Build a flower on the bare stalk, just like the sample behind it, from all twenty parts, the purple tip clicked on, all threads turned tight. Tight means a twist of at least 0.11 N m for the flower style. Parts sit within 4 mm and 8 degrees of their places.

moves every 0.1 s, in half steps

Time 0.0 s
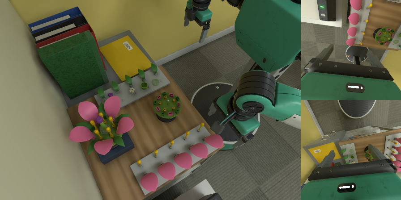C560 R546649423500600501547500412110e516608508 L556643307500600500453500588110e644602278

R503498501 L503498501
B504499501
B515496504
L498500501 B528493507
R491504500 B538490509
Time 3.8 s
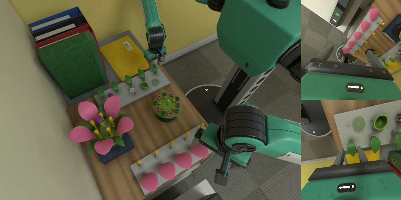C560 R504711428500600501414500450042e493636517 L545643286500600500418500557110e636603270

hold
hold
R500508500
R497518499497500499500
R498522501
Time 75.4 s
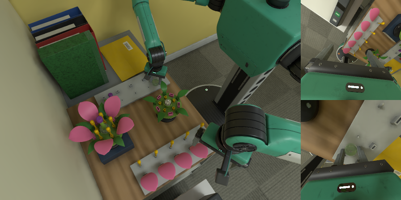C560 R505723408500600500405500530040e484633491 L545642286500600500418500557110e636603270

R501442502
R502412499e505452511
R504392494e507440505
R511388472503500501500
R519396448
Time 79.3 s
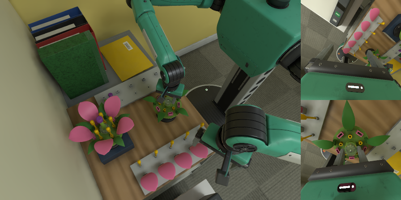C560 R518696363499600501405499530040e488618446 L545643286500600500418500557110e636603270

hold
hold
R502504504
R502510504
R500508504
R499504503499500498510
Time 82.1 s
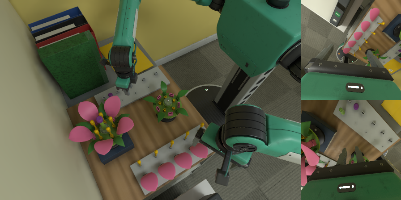C560 R471680367500600500531500595028e487609457 L545643286500600500418500557110e636603270

R407518510500596500500e499516485
R410528511500592500500e498524479
R410536511501586502500
R420544510499568503500
R433550508499548503500
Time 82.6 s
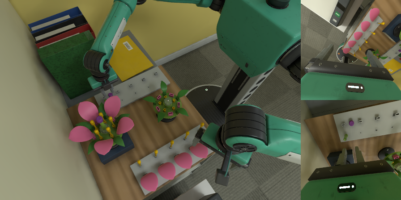C560 R447690370500600500588500547027e487615452 L545643286500600500418500557110e636603270

R453554508500528500500
R473554504500514500500
R490544503
R499532503
R504522503
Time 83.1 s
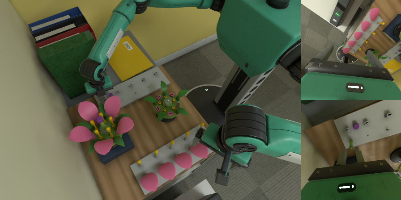C560 R441702370500600500592500538027e486624448 L545643286500600500418500557110e636603270

R504514503
R501506502
hold
hold
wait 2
R504512503
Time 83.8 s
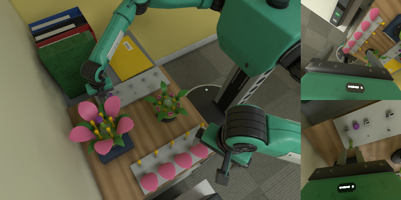C560 R441703370500600500592500539027e486625448 L545643286500600500418500557110e636603270

R504526503
R504532503
R501530502
R501522502
R501514502
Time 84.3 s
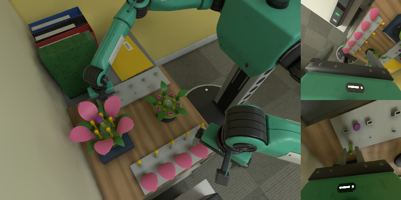C560 R442711370500600500592500539027e486629447 L545643286500600500418500557110e636603270

R502506504
hold
hold
R501498502498500501472
hold
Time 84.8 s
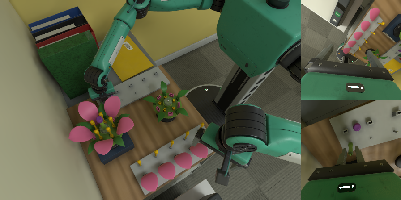C560 R442712370500600500592500539026e486630447 L545643286500600500418500557110e636603270

R501498502500500500500
hold
hold
hold
R502470504
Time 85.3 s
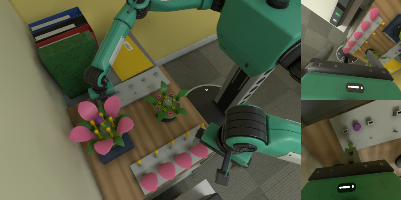C560 R442712370500600500592500539013e486630447 L545643286500600500418500557110e636603270

R502440504500496500500
R502408504500476500500
R501390502500452500500
R503388501500428500500
R507402501500410500500
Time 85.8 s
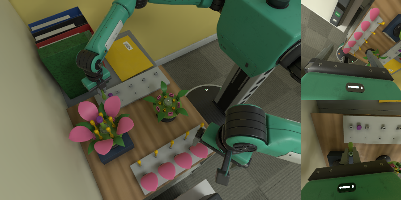C560 R442686370500600500568500573013e486619450 L545642286500600500418500557110e636603270

R514420502501402502500e505468502
R521432501501400502500e505472502
R527442500500400500500e504480505
R531448500500400500500
R536452500500400500500
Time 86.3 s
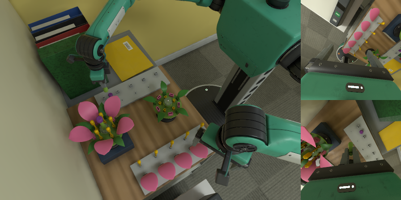C560 R449669369499600500481500598013e487611454 L545643286500600500418500557110e636603270

R540454500500400500500
R544458499500400500500
R546460498500400500500
R550464498500400500500
R552468497500400500500
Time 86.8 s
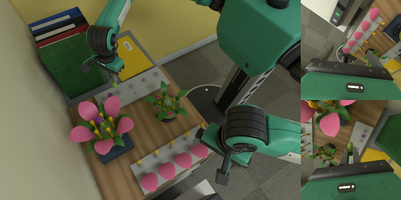C560 R461659368499600499409500542013e488608457 L545643286500600500418500557110e636603270

R553472499500398500500e502492499
R555474498500398500500
R556476497500400500500
R556480497502400499500
R557482499502400499500
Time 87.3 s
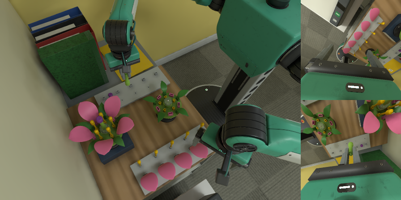C560 R476653367500600500413500450013e488606458 L545642286500600500418500557110e636603270

R557484499500400500500
R557486499499400498500
R559490498499400498500e499504489
R559492498500400500500e500504487
R561494497500400500500e501506484
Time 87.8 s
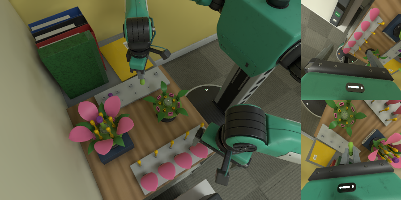C560 R491651365500600500489500401013e488607457 L545643286500600500418500557110e636603270

R561498497502400499500
R559500498500400500500
R561504497500400500500
R562512499500400500500
R565526497500402500500
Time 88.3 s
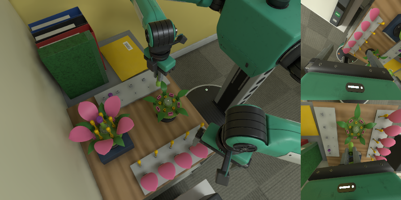C560 R508653364500600500574500433013e487611453 L545643286500600500418500557110e636603270

R567542496500406500500e498528474
R555560498500420500500
R538570500500438500500
R521572501500462500500
R508564503500480500500
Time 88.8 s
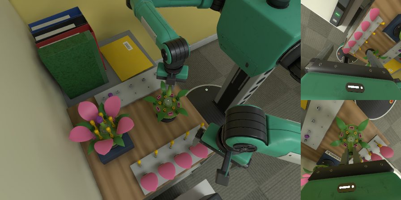C560 R518670363500600501599501485013e487621448 L545643286500600500418500557110e636603270

R502550504
R500536504
R499522503
R501514502
hold
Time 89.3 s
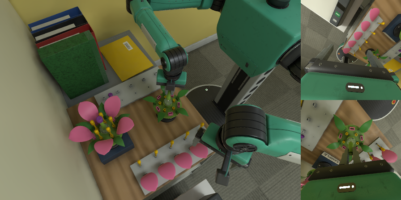C560 R518678363500600501599501487013e486626448 L545643286500600500418500557110e636603270

hold
hold
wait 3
R499504503
R502508504
R502510504
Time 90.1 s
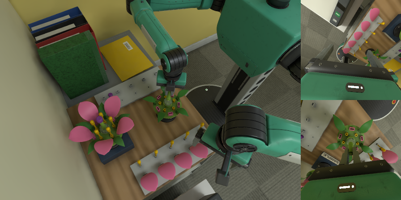C560 R518680363500600501599501487013e486627448 L545643286500600500418500557110e636603270

R502510504498498501500
R501512502
R501514502
hold
R502502504
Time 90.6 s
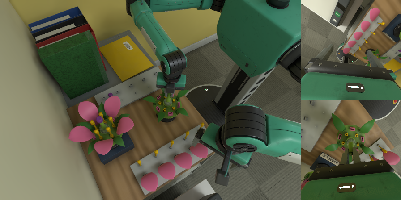C560 R518683363499600501599501487013e486629448 L545643286500600500418500557110e636603270

hold
hold
R502500504500548500500
R502500504499594498500e502490499
R502500504499610498500
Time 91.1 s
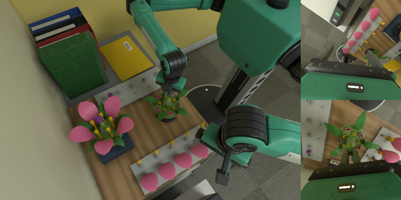C560 R518683363500600500584501446012e486628448 L545643286500600500418500557110e636603270

R502500504500610500500
R502500504500612500500
R502500504500612500500
R502500504500612500500
R504500503499612498500
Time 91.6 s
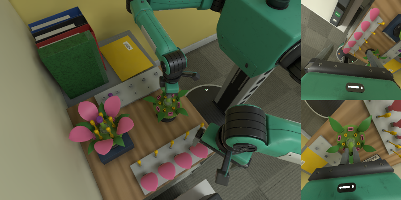C560 R518683363499600501495501400012e486626448 L545643286500600500418500557110e636603270

R504500503499612498500e500492500
R504500503500612500500
R504500503500612500500
R504500503499610498500
R504498503500610500500e502488499
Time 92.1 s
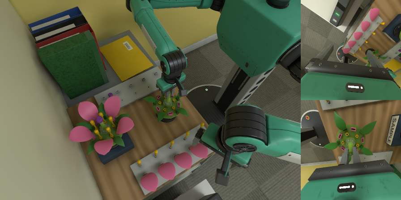C560 R518683363500600501411500454012e486624448 L545643286500600500418500557110e636603270

R503498501500612500500
R501498502498612501500
R501498502498612501500
R501498502500612500500e502488499
R501498502498612501500
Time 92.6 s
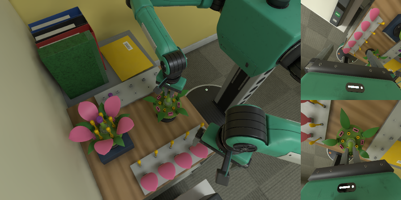C560 R518683363500600501416499555012e487620448 L545642286500600500418500557110e636603270

R501498502498612501500
R501498502500612500500e504484498
R501498502500612500500
R501498502498612501500
R502498504500610500500
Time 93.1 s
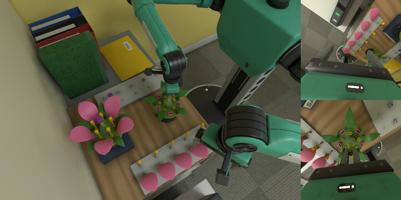C560 R518683363500600501506499600012e487616448 L545643286500600500418500557110e636603270

R502498504500612500500
R502498504500612500500e506480495
R502498504500604500500
R502498504500564500500
R502498504500522500500
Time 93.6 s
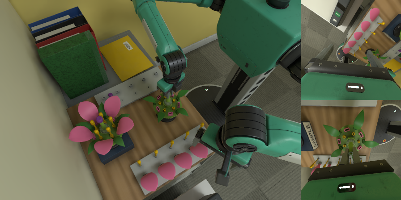C560 R518683363500600500576500565012e489611448 L545643286500600500418500557110e636603270

R502498504500504500500
hold
hold
R502502504500452500516
R502504504500402500500
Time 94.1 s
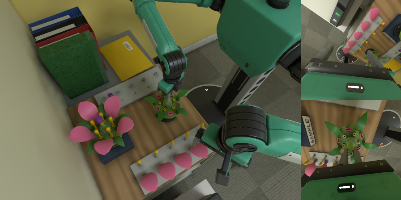C560 R518683363500600501559499581028e488612448 L545642286500600500418500557110e636603270

R499508503500384500500
R499508503500384500500
R499506503500384500500
R501504502498384501500
R501506502498384501500e497514499
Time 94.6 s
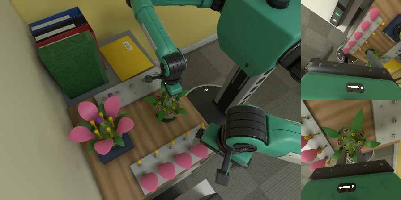C560 R518685363500600501455499589028e487619448 L545643286500600500418500557110e636603270

R502506504500384500500
R501506502500384500500
R501506502500382500500
R500506504500382500500
R500506504498384501500
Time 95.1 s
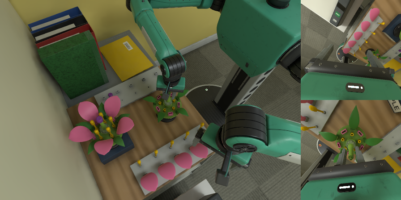C560 R518688363500600501400500501028e486623448 L545643286500600500418500557110e636603270

R501506502498384501500
R501506502500384500500
R501506502500384500500e499512498
R502506504500384500500
R502506504500384500500
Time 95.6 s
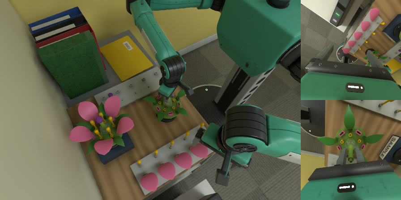C560 R518690363499600501453500412028e486627448 L545643286500600500418500557110e636603270

R502506504500384500500
R501506502500384500500
R501506502500382500500
R501506502500382500500e501504497
R502506504500384500500
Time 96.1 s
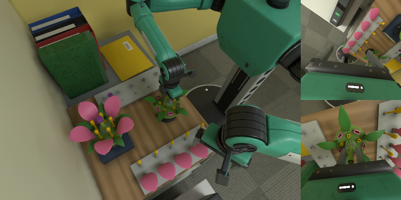C560 R518692363500600501557501418028e486629448 L545643286500600500418500557110e636603270

R501504502500384500500
R499504503500384500500
R500506504498384501500
R502506504498392501500
R501502502500432500500
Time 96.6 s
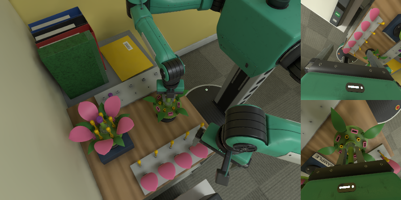C560 R518694363500600500600500506028e485632448 L545642286500600500418500557110e636603270

R501500502
R501500502501496502500
hold
R502498504500500500471
hold
